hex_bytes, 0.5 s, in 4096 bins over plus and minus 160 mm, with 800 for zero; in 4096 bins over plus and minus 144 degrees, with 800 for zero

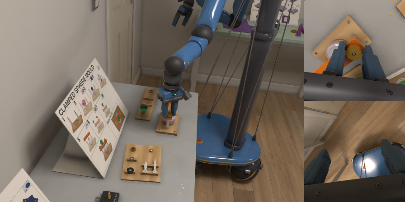R 222 650 1987, -30 95 5, 70 19 69, 94. L 116 729 1047, 0 100 0, -88 0 -48, 33. Base. Camera 1623, 3 54 84, 100 -6 0

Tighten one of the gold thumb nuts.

8008008008008008000007F48028038007FF4AFA6B800800800
